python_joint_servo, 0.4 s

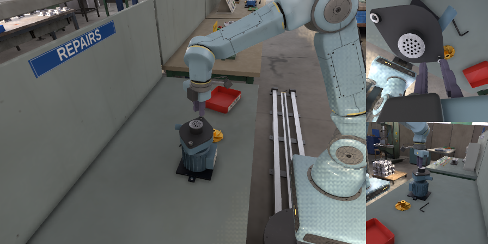R joints 23 21 35 98 -34 77 -54, 533 30 220, 1 1 -100, 75 -67 0, 23. Torso joints 413. Camera 388 629 648, 26 -75 -61, -96 -29 -6
arm.servo_j([0.400, 0.368, 0.612, 1.702, -0.595, 1.338, -0.947])
arm.gripper.move(0.023)
torso.move(0.413)

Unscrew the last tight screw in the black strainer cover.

arm.servo_j([0.206, 0.370, 0.450, 1.664, -0.551, 1.348, -0.167])
